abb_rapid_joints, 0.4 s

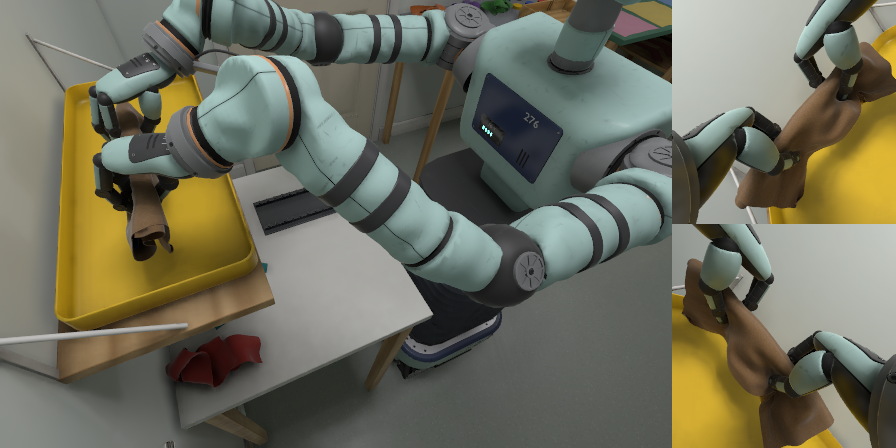R joints 95 33 -38 62 69 -77 49, 727 -69 417, 38 13 -91, 88 25 41, 0, tips 14 30 104, 17 44 106, 4 40 104. L joints 95 25 -31 59 61 -81 50, 724 31 418, 39 -13 -91, -88 24 -41, 0, tips 14 -29 103, 18 -42 105, 4 -40 104. Torso joints 227. Base. Camera 627 338 709, -26 -54 -80, -92 40 3
T_ROB_R: MoveAbsJ [95.3,33.3,-38.3,62.0,69.0,-76.7,48.7], vmax, fine, tool0;
T_ROB_R: g_MoveTo 0.0;
T_ROB_R: Set_thumb [14.1,30.4,103.5];
T_ROB_R: Set_index [17.5,44.1,105.7];
T_ROB_R: Set_middle [3.7,39.6,104.0];
T_ROB_L: MoveAbsJ [95.3,25.1,-31.1,59.2,61.2,-80.8,49.5], vmax, fine, tool0;
T_ROB_L: g_MoveTo 0.0;
T_ROB_L: Set_thumb [14.5,-28.7,103.3];
T_ROB_L: Set_index [18.3,-42.0,105.0];
T_ROB_L: Set_middle [4.1,-40.3,103.9];
Set_torso [226.7];
Set_base [0.0,0.0,0.0];

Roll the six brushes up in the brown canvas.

T_ROB_R: MoveAbsJ [95.3,33.4,-38.3,62.1,69.1,-76.7,48.6], vmax, fine, tool0;
T_ROB_R: g_MoveTo 0.3;
T_ROB_R: Set_thumb [13.6,40.3,100.9];
T_ROB_R: Set_index [17.2,35.9,102.6];
T_ROB_R: Set_middle [4.2,38.4,103.2];
T_ROB_L: MoveAbsJ [95.2,25.1,-31.1,59.2,61.3,-80.8,49.4], vmax, fine, tool0;
T_ROB_L: Set_thumb [13.7,-36.6,101.2];
T_ROB_L: Set_index [17.4,-36.6,102.6];
T_ROB_L: Set_middle [4.1,-39.1,103.3];
Set_base [0.2,0.0,0.0];
